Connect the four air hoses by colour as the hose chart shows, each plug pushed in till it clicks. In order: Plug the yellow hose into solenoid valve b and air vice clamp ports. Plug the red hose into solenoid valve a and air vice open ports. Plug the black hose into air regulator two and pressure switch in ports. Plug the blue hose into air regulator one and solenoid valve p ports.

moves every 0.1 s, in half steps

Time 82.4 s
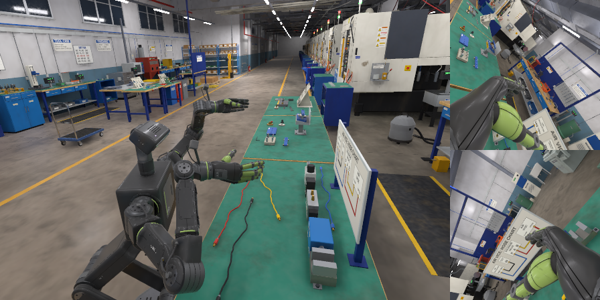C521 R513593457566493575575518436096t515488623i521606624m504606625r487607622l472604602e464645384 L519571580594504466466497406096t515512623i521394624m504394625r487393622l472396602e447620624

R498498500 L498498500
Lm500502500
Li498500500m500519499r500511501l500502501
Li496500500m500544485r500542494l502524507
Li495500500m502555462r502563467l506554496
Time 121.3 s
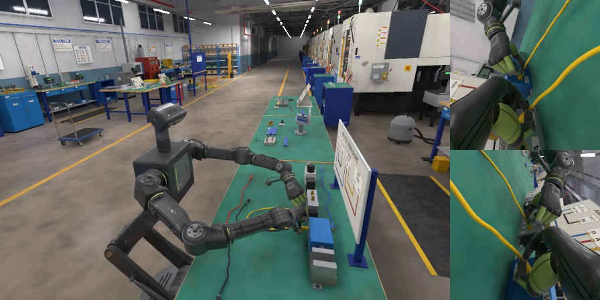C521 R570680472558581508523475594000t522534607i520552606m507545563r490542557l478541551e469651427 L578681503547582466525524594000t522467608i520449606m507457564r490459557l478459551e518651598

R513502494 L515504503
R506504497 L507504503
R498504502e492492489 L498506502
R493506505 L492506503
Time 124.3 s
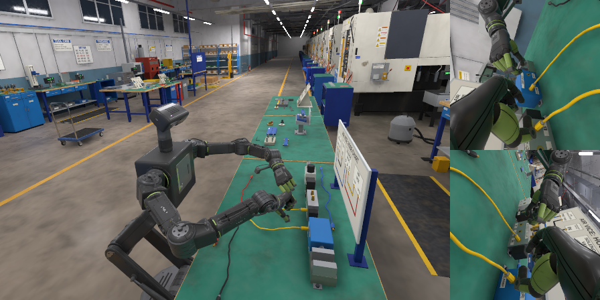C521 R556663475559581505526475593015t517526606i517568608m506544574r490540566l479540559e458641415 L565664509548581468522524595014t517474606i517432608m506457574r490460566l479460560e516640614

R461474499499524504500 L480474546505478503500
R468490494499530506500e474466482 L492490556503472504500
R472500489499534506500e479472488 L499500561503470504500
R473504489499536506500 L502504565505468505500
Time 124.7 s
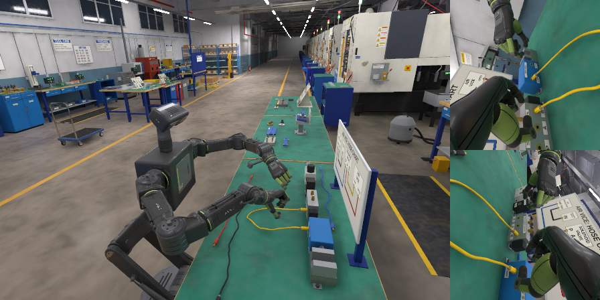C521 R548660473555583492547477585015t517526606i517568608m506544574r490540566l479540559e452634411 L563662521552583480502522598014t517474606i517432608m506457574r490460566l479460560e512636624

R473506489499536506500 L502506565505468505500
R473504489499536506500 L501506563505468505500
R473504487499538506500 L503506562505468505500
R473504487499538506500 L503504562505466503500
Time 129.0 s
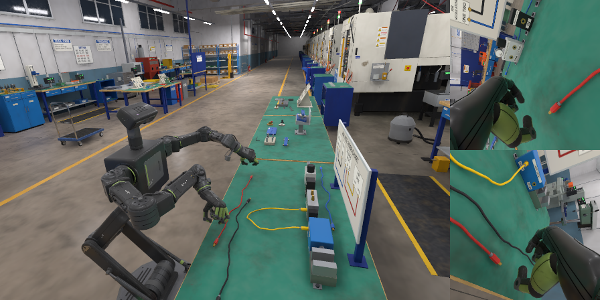C521 R480669467485587453594499467015t517526606i517568608m506544574r490540566l479540559e426628432 L529669606517587547405500533014t517474606i517432608m506457574r490460566l479460560e460633657

hold
hold
hold
hold
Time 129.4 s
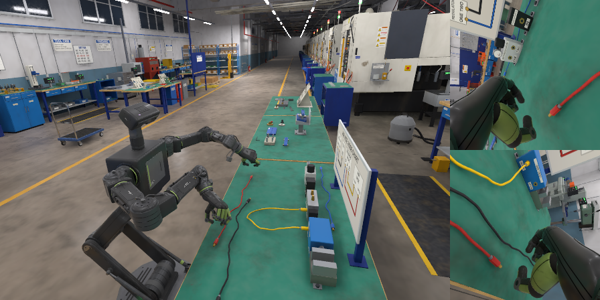C521 R482670467484587453594499467015t517526606i517568608m506544574r490540566l479540559e427628432 L530670606516587548405499533014t517474606i517432608m506457574r490460566l479460560e460633657

hold
hold
hold
R500514500e500494500 L500514498
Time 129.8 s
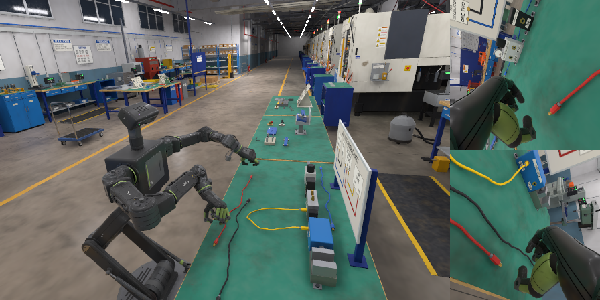C521 R481669467484587453594499467015t517526606i517568608m506544574r490540566l479540559e426628432 L530670606516587547405500533014t517474606i517432608m506457574r490460566l479460560e460633657

R498532500e500492500 L498532500
R498550502e502508500 L496552501500502500500
R500564502 L498564498
R500566502500498500500 L498566498
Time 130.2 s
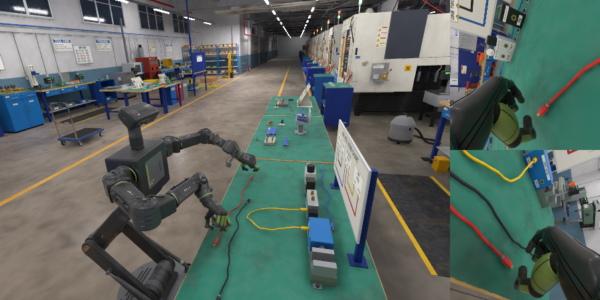C521 R481680468484587453594499466015t517526606i517568608m506544574r490540566l479540559e427630433 L529681606516586548406499533014t517474606i517432608m506457574r490460566l479460560e459637657

R500558502 L500558498
R498544500 L498544498
R498530498 L498530498
R498520498 L498518498
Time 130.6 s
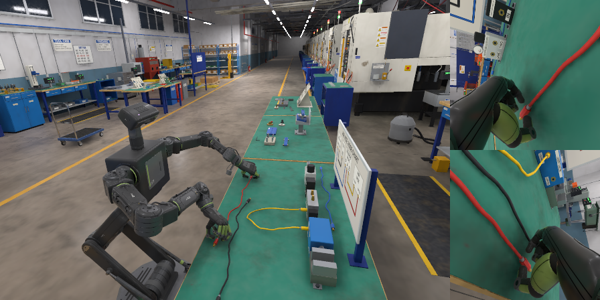C521 R481690468484587453595499467015t517526606i517568608m506544574r490540566l479540559e428636433 L530691606516586548406500533014t517474606i517432608m506457574r490460566l479460560e459641657

R498512500 L498512498
R498506500
L498504500500502502500
Ri500499501
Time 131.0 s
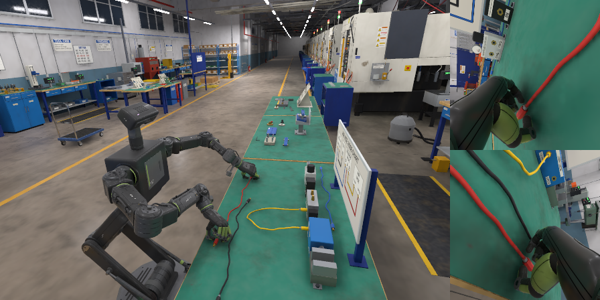C521 R482692468485587453594499467015t517526606i517568607m506544574r490540566l479540559e428637433 L530692606517587547406500533014t517474606i517433607m506457574r490460566l479460560e459641657

Rt501500501
Rt501505501i501496501 Lt500496501i500504501
hold
R496504501i501495500 L496502499
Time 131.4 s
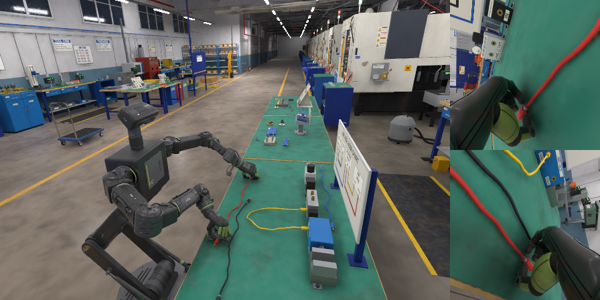C521 R482691468485587453594498467010t517530606i518565607m506544574r490540566l479540559e428636433 L530692606517587547406500534009t517470607i518435607m506457574r490460566l479460560e459641657

R496504501i500495500 Lt501497500i501505501
L496502501
Rt501502500i500496501 Lt501498500i501505500
Rt501502500i501496501 Lt500498500i500505500
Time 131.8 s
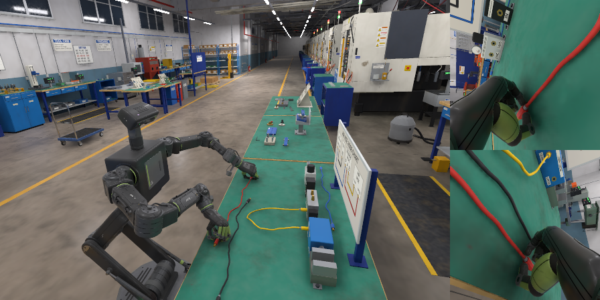C521 R482691468485587453594499467006t517531606i518562607m506544574r490540566l479540559e428636433 L530692606517587547406500534005t518468606i518439608m506457574r490460566l479460560e459641657

Rt501503500i501496501 Lt500498500i500505500
R496504499500500502500t500503500i500495500 Lt500499499i500502499
Rt500500499i500498499 Lt501494497i501506497m500500497r500500497l500500498
Rt501505497i501494497m500500498r500500498l500500499 Lt502489494i502510494
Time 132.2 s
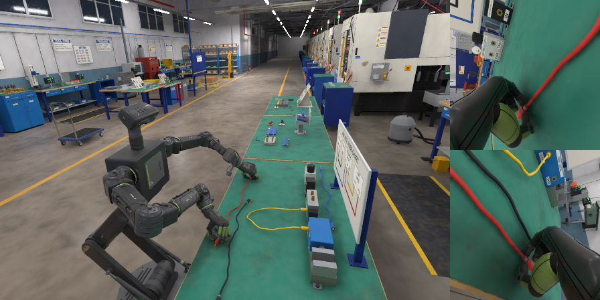C521 R482691468485587453594499467003t517533606i518559608m506544574r490540566l479540559e428636433 L530692606517587547406500534003t517467606i518441607m506457574r490460566l479460559e459641657

Rt502510494i502490494m500500497r500500497l500500497 L496502501i502511494m500500497r500500497l501500497
R496502501t502512494i502489494m500500497r500500497 Lt501488494i502512494m500500497r500500497
R496498501t501512494i502488494m500500497r500500497l501501498 L496496501m500500497r500500497l501500498
R496490501m500500497r500500497l501501498 L496488501t501488495m500500497r500500497l500500498
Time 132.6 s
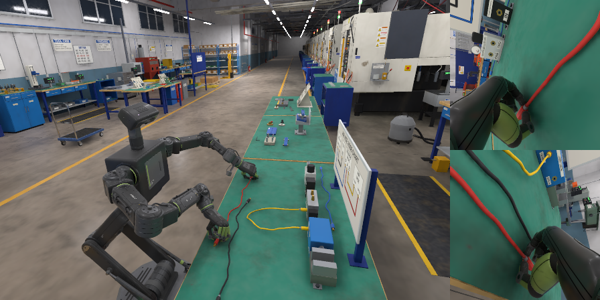C521 R482691468484587453594499467002t518534606i518559607m506544570r490540562l479540556e428636433 L530692606516587547406499534002t518466606i518441607m507457569r490460561l479460556e459641657

R498474498m500500497r500500497l501501498 L498472498t501490496i502511495m500500497r500500497l500500498
R501456494500498500500t501508497i502491496m500500497r500500497l500500498 L497454492t500494498i501507497m500500497l500500498
R506438489500494500500t500504498i501495497m500500497r500500497l500500498e490464492 L497438486500502500500t500496498i501506497m500500497r500499497l500499498e504492499
R509428482500492500500m500500497l500500498e486458488 L498426478500504500500m500500497l500499498e513470492
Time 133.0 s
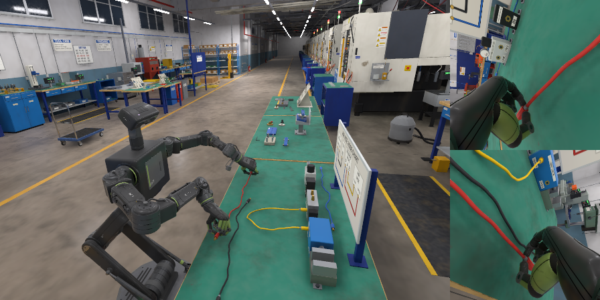C521 R483681466486587452595500470002t518534606i518558608m506544566r490540559l479541553e426632432 L530682604517587547406499535002t518466606i518441608m507457565r490460558l479460553e460639656

R516424475500488500500m500500497r500501498l500501498e479458488 L498420468502506500500m500499498l500499498
R523424469500484500500r500501498 L498418458502506498500m500499498r500499499
R531428460498480500500i501494497m500501498l500501499 L498426447500508500500
R536434453498476500500t500505498r500501499 L499432439500510500500
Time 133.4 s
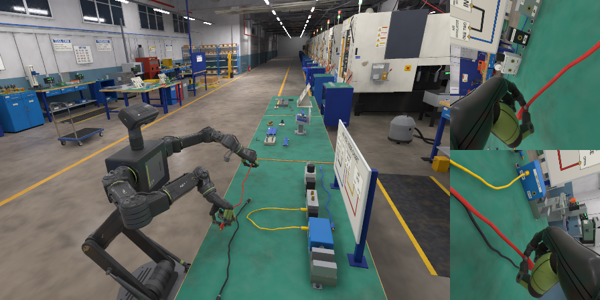C521 R489665459492586450599500483002t518534606i518558608m506544563r490541557l478542551e421624428 L530665594520586546409500540003t518466606i518441608m507456563r490459557l478459551e465632651

R534448453498476500500t500506497i501492496 L499444439502512500500m500499500r499499499l500499499
R531460458498478500500t501508497i502491495r499502499 L500456443502512498500
R522470467500482500500t501509496i502490494 L499470460
R513480481500488498500t501510495i502489493 L500480476500504500500
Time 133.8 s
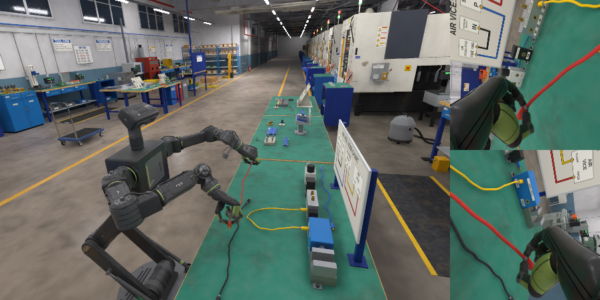C521 R496657450499586449600500498002t518534606i518558608m506545563r490543556l478542551e415621425 L530657583524586546411500546003t518466606i518441608m507455563r490458556l478458551e471629643

R504490491t501509496i502490494 L498490490
R500496500t500505498i501494496l500500499 L498496498
Rt500504499i501494497
hold
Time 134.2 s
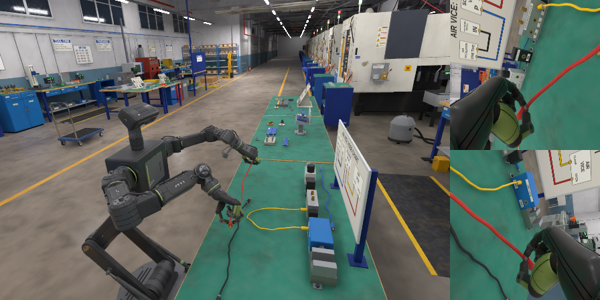C521 R496657450500586448600500500002t518534606i518558608m506545563r490543556l478542551e414621425 L530656582524586545412500547003t518466606i518441608m507455563r490458556l478458551e471628642

hold
Rt500504498
L498498502
R498498502
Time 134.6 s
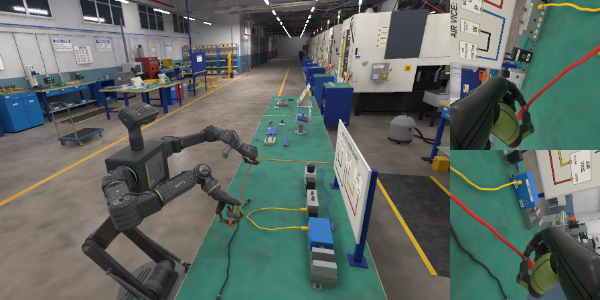C521 R496657450500586448600500499003t517534606i518558608m506545563r490543556l478542550e414622425 L530656582524586545412500547003t518466606i518441608m507455563r490458556l478458551e471628642

L498498502
hold
hold
hold
B503499500
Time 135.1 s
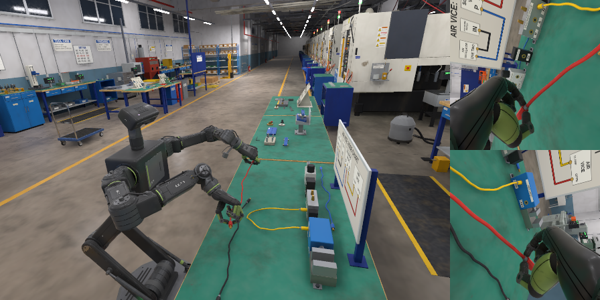C521 R497657450500586448600500499003t517534606i518558608m506545563r490543556l478542550e415622425 L530656582524586545412500547003t518466606i518441608m507455563r490458556l478458551e471629642

B512498500
R500500500 B524496500
B536494500
B545492500
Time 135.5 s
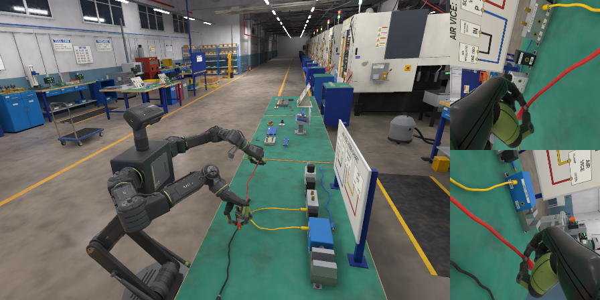C521 R507656445500586448600499500003t517534606i518558608m506545563r490543556l478542550e424622421 L541656578524586545412500547003t518466606i518441608m507455563r490458556l478458551e480629638

B549491500
B549491500
B546491500
R490492502500500500500 B540492500
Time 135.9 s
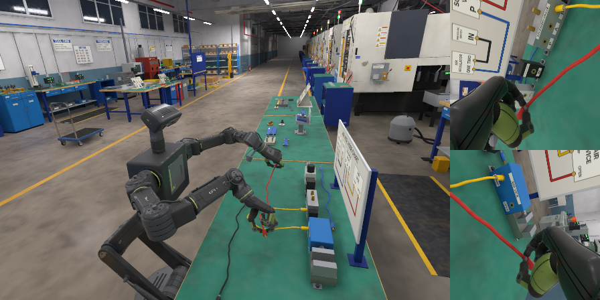C521 R528657436500586448600500499003t517534606i518558608m506545563r490543556l478542550e443622412 L562657568524586545412499547003t518466606i518441608m507455563r490458556l478458551e500629629

R492494501 B530495500
B518497499
hold
hold
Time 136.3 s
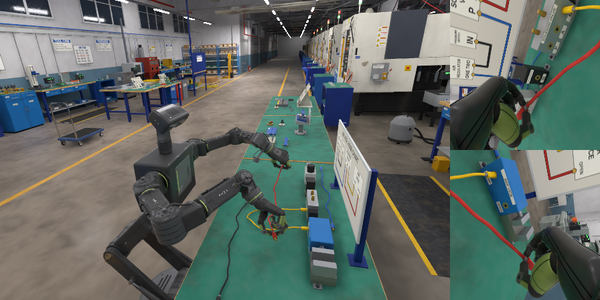C521 R533657433499586449600500499003t517534606i518558608m506545563r490543556l478542550e451621408 L567656565524586545412499547003t518466606i518441608m507455563r490458556l478458551e508628626

hold
hold
hold
hold
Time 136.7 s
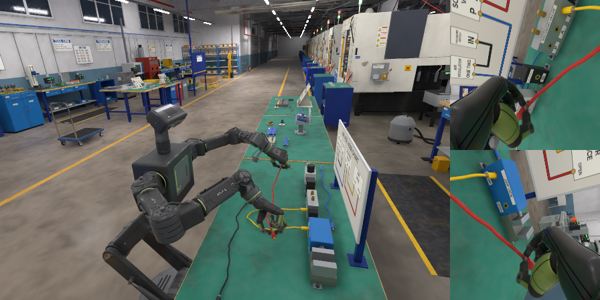C521 R533657433500586449600500499003t517534606i518558608m506545563r490543556l478542550e451622408 L567656565524586545412500547003t518466606i518441608m507455563r490458556l478458551e508629625

hold
hold
Lt500496499i502507496r500499500
hold
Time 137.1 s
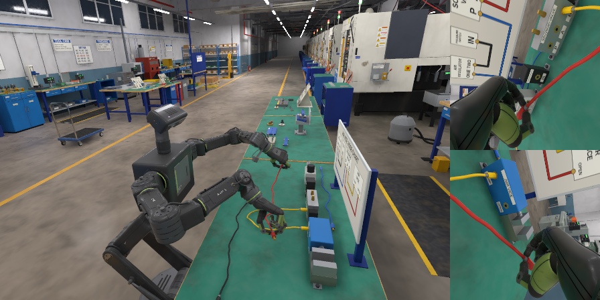C521 R533657433500586448600500499003t517534606i518558608m506545563r490543556l478542550e451621408 L567656565524586545412500547004t518467606i519442608m507455563r490458556l478458551e508628625

hold
hold
hold
R499498504500496500500 L495498497500504500500
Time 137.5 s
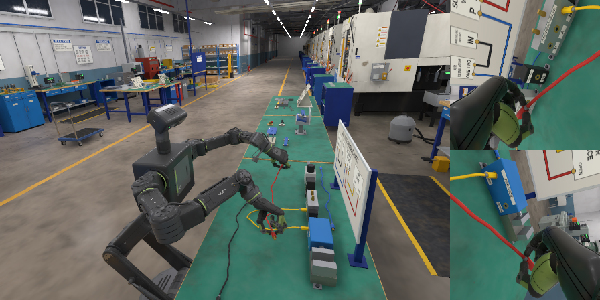C521 R533657433499586449600500499003t517534606i518558608m506545563r490543556l478542550e451621408 L567656565524586545412500547004t518467607i519442608m507455563r490457556l478458551e508629625

R499498506502490498500 L494498491498510500500
R500498510502482498500 L492498481498518498500
R503498514502476498500 L491498471498524498500
R503498518504470497500 L490500467496530499500
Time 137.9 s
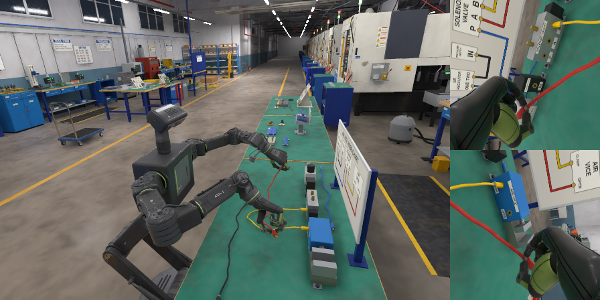C521 R534657436509586450599499515003t517534606i518558608m506545563r490543556l478542550e449623407 L566656560531586540420501560004t518467607i519442608m507455563r490457556l478458551e508629626

R506498521505466495500t500504499i501494496 L491500463494534499500
R506498521505464495500 L489498461494536499500t500494497
R504500520504464497500i501493495 L489498463495536497500t500495497i500506496
R504500520504464497500t501506498i502492495 L489500463493536497500
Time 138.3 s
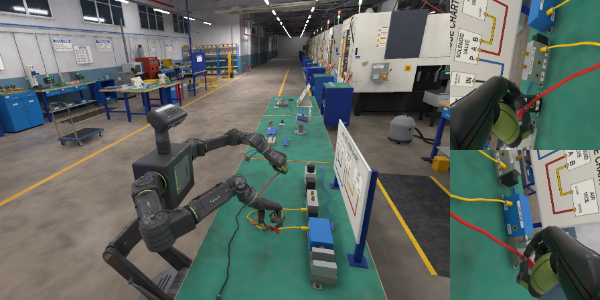C521 R536657441524587457591495541003t517534606i518558607m506545563r490543556l478542550e444625404 L565657551541587526440505580004t517467606i519442608m507455563r490457556l478458551e507631628

R506500521505464495500t501508497i502491494 L489500463494536499500
R506498519505464495500t501509496i502490494 L491500463496536499500i501507496
R506498519506464497500t501510495i502489492 L491500463494536499500
R508498521506464497500t501511495i503488492e493502497 L491500461494536499500t501494497i502508495
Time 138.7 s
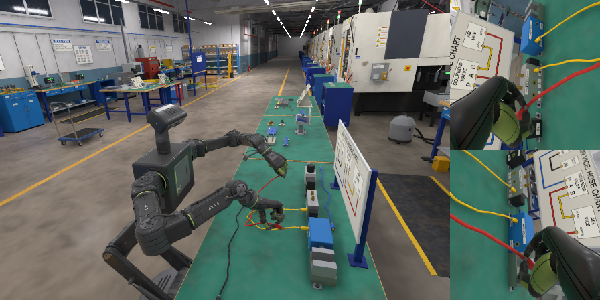C521 R538657445537588469576491564002t517534606i518558607m506545563r490543556l478542550e441627403 L563657542547588510464509593004t517467606i518442607m507455563r490457556l478458551e506633628

R508500519503464495500 L491498463494536499500t501492497i502509495
R506500519503464495500t501512495i503487492 L491500463494536499500t501491496i502510494
R506500519505464495500 L491500463496536499500t501489495i502511493e506506491
R506500521503462495500 L491500463495536497500t501488494i502512492e506504491
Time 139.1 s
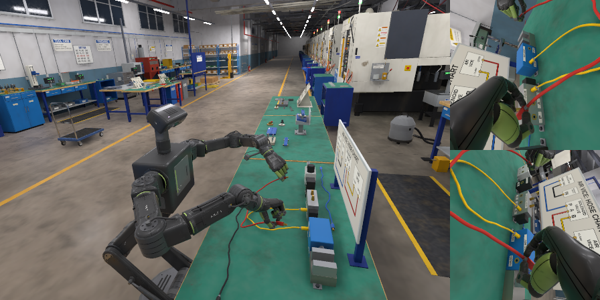C521 R541658450547587483555487582002t517534606i518558608m506545563r490543556l478542550e441628403 L562658532549587494491512599003t518466606i519442607m507455563r490457556l478458551e507635626

R508500521504462497500 L491500463493536497500
R508500519504464497500 L491500463494536499500t501488494i502513492
R508502519504466497500 L493502465496536499500
R511516516504470497500 L500516469496530499500
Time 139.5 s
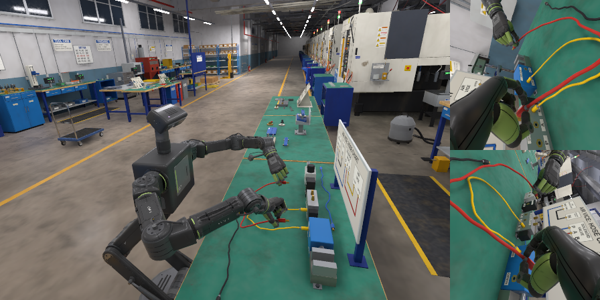C521 R543659455551586498531483594002t517534606i518558608m506545563r490543556l478542550e445632404 L560659524546586478517516597002t517466605i523443607m507455563r490457556l478458551e510637622

R518530509504476497500 L507532474496522499500
R523546504502486498500t500508497i502490494 L517546481498514500500
R526556499500494498500t500504498i502493495 L522556488500508500500t503493498i497509494
R524554496e521522512 L525554491t503496500i496507496m500500499
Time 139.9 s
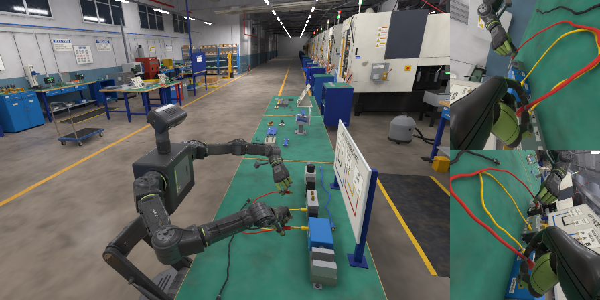C521 R548668455552585504522482596002t517534606i518558608m506545563r490543556l478542550e450639407 L564668520543586472526517595002t516465605i523442608m507455563r490457556l478458551e512644617

R520544496e518514511 L521542494
R513528495i501493496 L514526497i499507496
R508514499 L506516501t501494497
L502504502
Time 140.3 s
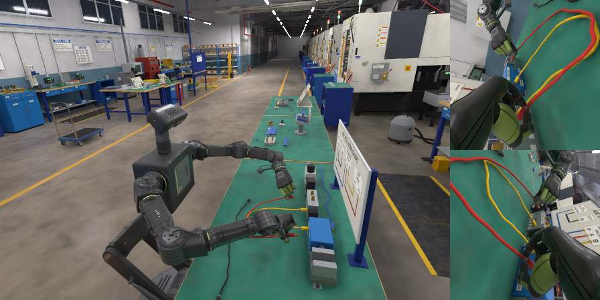C521 R552675454552585504522482596002t517534606i519558608m506545563r490543556l478542550e452641409 L568676519543586472527517595004t519467607i518442608m507455562r490457556l478458551e512647614

hold
hold
R498498500 L498496500
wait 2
L498496500
R498498502500498500500
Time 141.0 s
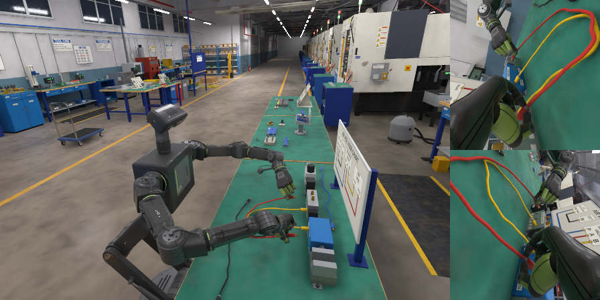C521 R552675454552585504522482596002t517534606i519558608m506545563r490543556l478542550e452641409 L568676518543586472526517595004t519467607i518442607m507455562r490457556l478458551e512647614

hold
hold
hold
R498500498500502500500 L508500497
R501504496 L515504493500498500500
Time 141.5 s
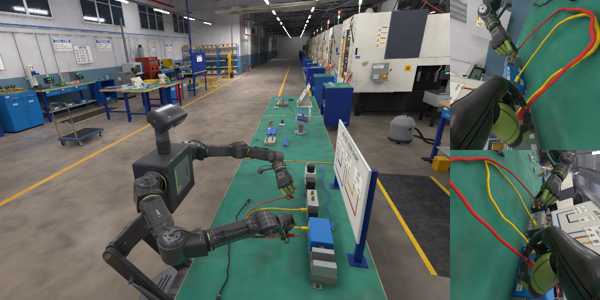C521 R552676454552585504522482596002t517534606i519558608m506545563r490543556l478542550e453641409 L569676518543586472526517595004t519467607i518442607m507455562r490457556l478458551e513647613

R511510492500502500500 L519512490
R519516492500504500500 L521518492500498500500
R521520494 L521524492
R519522494 L521526494500498498500
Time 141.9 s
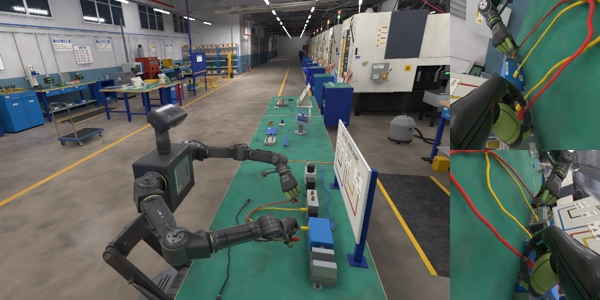C521 R556680452552585503524482595002t517534606i519558608m506545563r490543556l478542550e455643410 L574680516543586473525517595004t519467607i518442607m507455562r490457556l478458551e514649609

R518518497 L517520495
R516512497 L516512497e505500485
R514502497 L514504497
R514498497 L514498497
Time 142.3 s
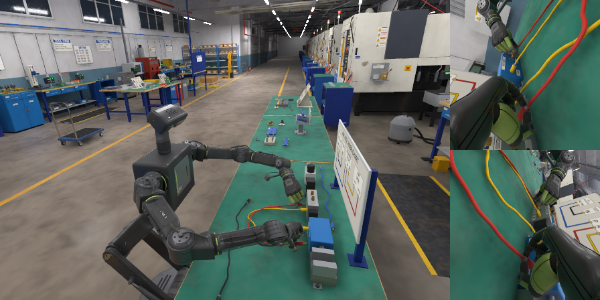C521 R560683451552585503524482595002t517534606i519558608m506545563r490543556l478542550e458645413 L577684515544586473525517595004t519467607i518442607m507455562r490457556l478458551e515650606

R514496497 L514496497t499494497i501506497m500500501
R512496498500500498500 L512498498500500498500
R506488501496506491500t501505499 L507494503496502491500
R501484504495510483500 L503490508495504485500
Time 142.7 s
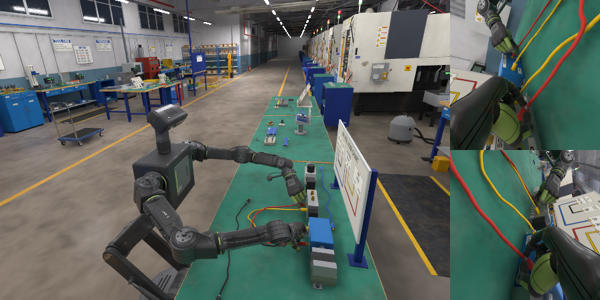C521 R563683450553585503524482595002t518534606i519558608m506545563r490543556l478542550e459646414 L580683514545585473525517595004t519467607i518442607m507455563r490457556l478458551e515651604

R500486502 L501490508497504486500t499492496i501507496
R500494502499502496500t501506498 Lt500491496i502509495
Lt499490495i502510494
Rt500507497i501492495 Lt499488494i502511493
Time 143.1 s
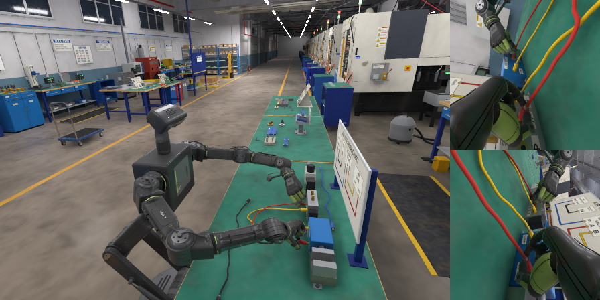C521 R563681451559581499527482595003t519533607i519557608m506545563r490543556l478542550e458646413 L581682515550581470529517594004t519467607i519442608m507455563r490457556l478458551e515652606

Rt500509496i501491494 Lt500487494i503512493
Rt501512495i502488493l501500501 L502496502t500484492i503515491
R502498498t501518491i503484489m500500501 L504496499t501479488i502519487
R506498497t502521488i504481486 L506496497t501478487i498517488
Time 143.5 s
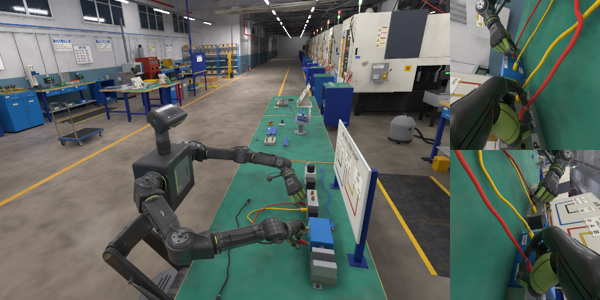C521 R563681451559581499527482595002t519534607i519557607m506545563r490543556l478542551e458646413 L581682515550581470528517594003t518467607i521443607m507455563r490457556l478458551e515652605

R509498494 L510496498i501519487
R511498494t501521487m500500499e509496506 L512494498i503520486
Ri504480486e505492503 L510496500
Rt500520489 L508494501t502478486
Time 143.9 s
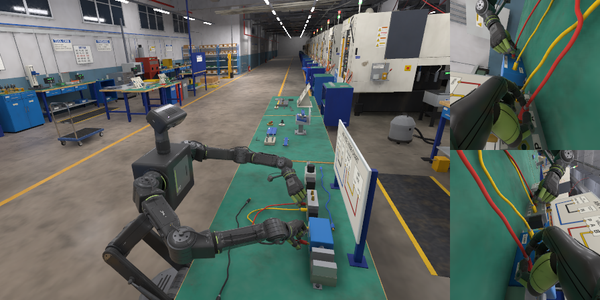C521 R564681451559581499526482595000t520536605i519557607m506545563r490543556l478542551e459645413 L582682515550581470529517594003t518467607i519443608m507455563r490457556l478458551e515651604

R507494495
hold
Rt500514493i503484490 Lt501483490i502515490
R507496495500500498500t500505498i501494497 Lt500494497i501506497
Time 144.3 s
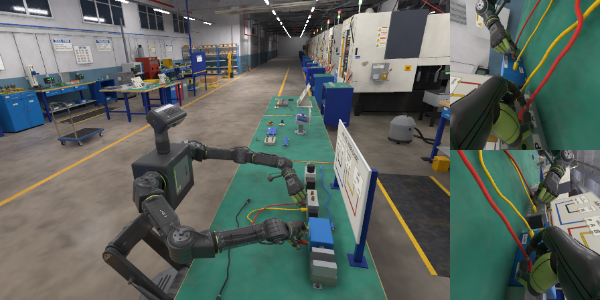C521 R564681451559581499526482595000t520536605i519557607m506545562r490543556l478542551e459645413 L582682515550581470529517594003t519467607i519443608m507455563r490457556l478458551e515651603

R506498497500498498500t500499500i500501500 L504496501t500501500i500499500
R504498497500496500500t500496502i500503500 L502496502t499503500i499497500
R502500500500494500500t499497500i499503500 L498498502t499505501i499496500
R497500505500496502500 L488500502501498504500
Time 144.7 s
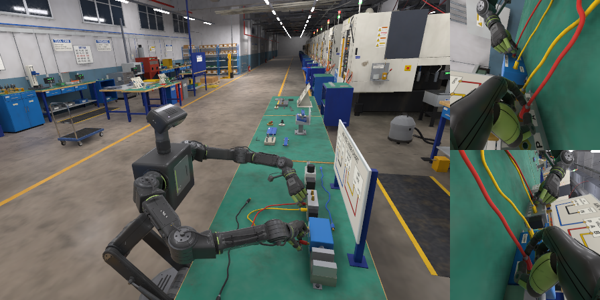C521 R565681450560580500523482596005t520532607i519560608m506545562r490543556l478542551e460646414 L583682515551581470528517594008t519470607i519440608m507455563r490457556l478458551e515651604

R488498510501498506500i500501500 L478500504501496506500t500500499i500497500m500500501r500500501l500500501
R484494513 L477498506501496504500i499498500m500501505r500500503l500502504
R486496513501502504500 L481498506500496502500t499498499i499499500m500502507r500501503l501503504
Lm500502508r500502506l501501503
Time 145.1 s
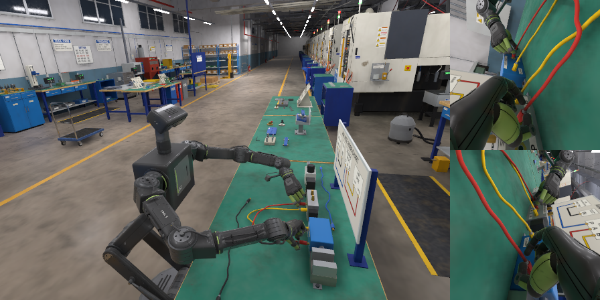C521 R563681452557582501523482596006t519532606i519561608m506545562r490543556l478542551e459645413 L579683515549583472525517595009t519470606i518437608m507456566r490458558l478459553e514651607

R498498502t500500499 Lm500500506r500501504l501502503
Lr500500504
Lm500500502r500500502l501501503
Lr500500502
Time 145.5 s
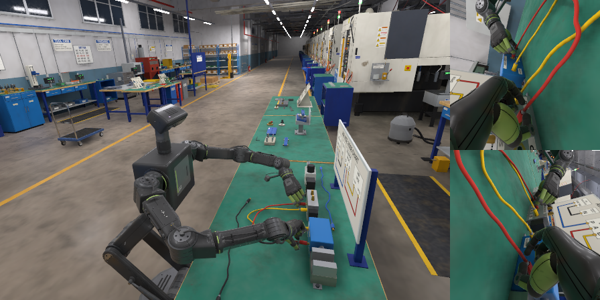C521 R562681453556583501524482595007t519532605i519561608m506545562r490543556l478542551e459645413 L579683515549583472525517595008t518470606i518437608m507457574r490459564l479462558e514651607

Lr500500502
R496496503t501500500 L496498503l500500501
R498494502 Lr500501501
Lr500501501l500499501
hold
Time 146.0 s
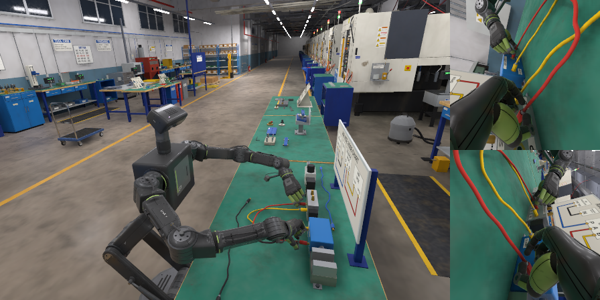C521 R562681453556583501524482595007t521531605i519561608m506545562r490543556l478542551e459645413 L578683516549583472525517595008t518470606i518437608m507457574r490460566l479461559e514651607

hold
Rt497499501i500495500m500499512r501497510l501497509 Lt500495500i501505500
R500498500 L500498500
Ri500495500 Li500505500
R500498502i500495500 L500496500t500498500i500505500
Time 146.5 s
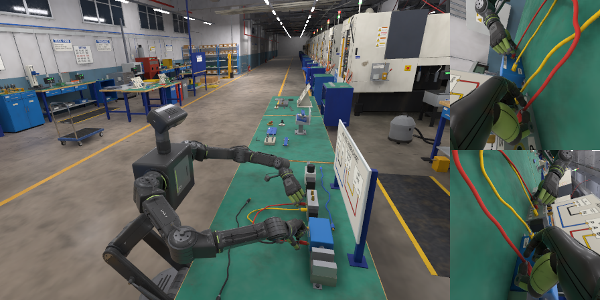C521 R562681452556583501524482595005t518530606i519557608m506543574r491540566l479539560e459645413 L579683515549583472525517595001t518465606i519442608m507457574r490460566l479461559e514651607

Ri500495500 Lt500503500i500505500
Rt499501500i500499500 Li501505500
Rt500506498i501497497m500500499r499500499l500500499 Lt500498498i501504498
Rt500513494i502491493m500500497r500500497l500500497 Lt501489495i502508494m500500498r500500497l500500498
